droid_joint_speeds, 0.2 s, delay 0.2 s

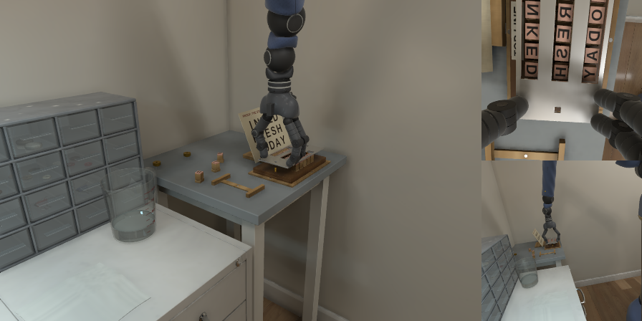R joints -13 127 -94 109 16 17 -28, 13 -905 69, -2 0 -100, -50 86 1, 71, tips 0 -49 176, 15 45 178, -15 45 178. Torso joints 677. Base. Camera 445 -89 409, -34 -87 -36, -93 37 -1

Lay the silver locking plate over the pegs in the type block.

[0.00, -0.02, 0.00, -0.01, 0.00, -0.01, 0.00, 0.63, 0.000, 0.000, 0.000, 0.000, 0.000, 0.000, 0.000, 0.000, 0.000, 0.000, 0.000, 0.000, 0.00]
